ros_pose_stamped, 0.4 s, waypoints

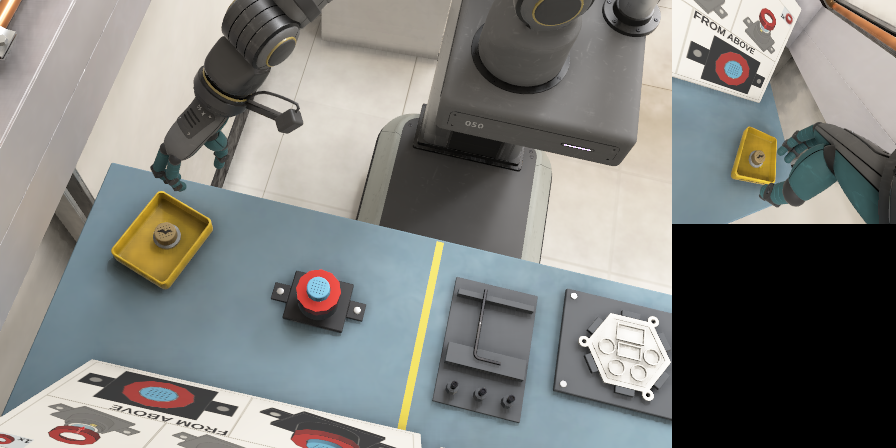R 428 -374 129, 1 -1 -100, 70 -71 1, 41, tips 13 13 105, 18 66 106, 3 66 106. Base. Camera 815 -124 929, -41 -8 -91, -24 97 2
pose: {position: {x: 0.4279, y: -0.3738, z: 0.1288}, orientation: {x: 0.926, y: 0.378, z: 0.002, w: 0.004}}
gripper: {position: 0.0409}
thumb: {thumb_x: 0.0127, thumb_y: 0.0127, thumb_z: 0.1049}
index: {index_x: 0.0183, index_y: 0.0662, index_z: 0.1056}
middle: {middle_x: 0.0031, middle_y: 0.0663, middle_z: 0.1057}
base: {forward: 0.0000, left: 0.0000, turn_left: 0.000}

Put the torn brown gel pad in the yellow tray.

pose: {position: {x: 0.3965, y: -0.3408, z: 0.1607}, orientation: {x: 0.926, y: 0.379, z: 0.000, w: -0.001}}
gripper: {position: 0.0692}
thumb: {thumb_x: 0.0127, thumb_y: -0.0016, thumb_z: 0.1049}
index: {index_x: 0.0173, index_y: 0.0802, index_z: 0.1055}
middle: {middle_x: 0.0031, middle_y: 0.0803, middle_z: 0.1057}
